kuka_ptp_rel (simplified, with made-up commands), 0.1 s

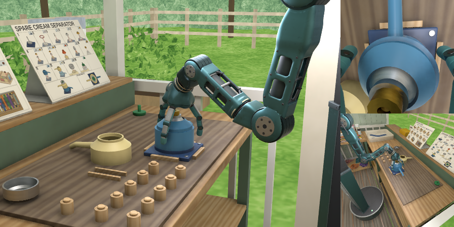R joints 47 5 120 -13 -75 -167, 335 -318 84, 9 -17 -98, -45 87 -19, 144, tips 0 -81 153, 69 40 152, -69 40 152. Torso joints 722. Base. Camera 546 991 491, -14 -96 -26, -99 15 0

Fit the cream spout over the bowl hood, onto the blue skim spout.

GRIP(145.9)
